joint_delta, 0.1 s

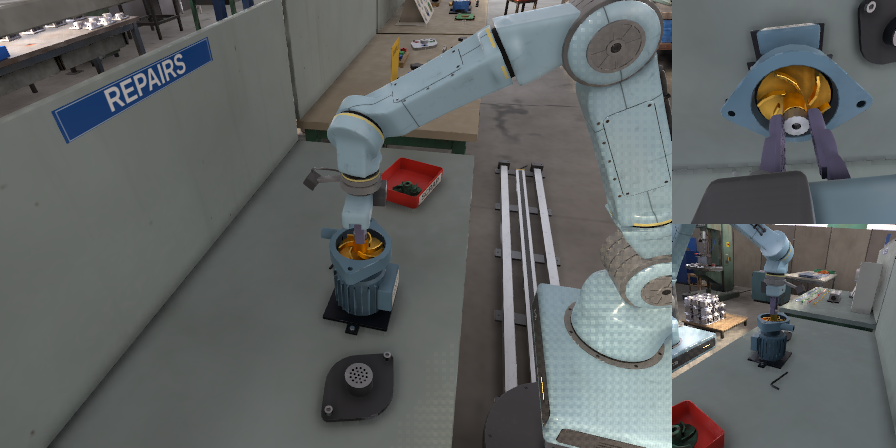R joints -9 21 -3 99 -18 70 159, 540 57 186, 0 0 -100, -13 99 0, 22. Torso joints 413. Camera 388 629 648, 26 -75 -61, -96 -29 -6

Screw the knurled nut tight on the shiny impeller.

R478498472503512500610494
